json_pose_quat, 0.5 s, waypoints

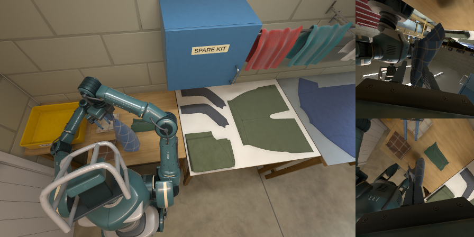R 349 17 430, 0 0 -100, 86 -51 0, 2. L 437 138 199, -74 -67 -4, 67 -74 0, 40. Base. Camera -44 -245 1080, 48 -6 -87, -9 -100 2
{"right": {"position": [0.349, 0.017, 0.430], "rotation": [0.001, -0.869, -0.495, -0.001], "gripper": 0.002}, "left": {"position": [0.437, 0.138, 0.199], "rotation": [0.249, 0.673, 0.259, -0.646], "gripper": 0.040}, "base": [0.000, 0.000, 0.000]}

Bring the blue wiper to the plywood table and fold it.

{"right": {"rotation": [0.001, -0.868, -0.496, -0.001]}, "left": {"position": [0.393, 0.123, 0.173], "rotation": [0.311, 0.645, 0.324, -0.618], "gripper": 0.038}}
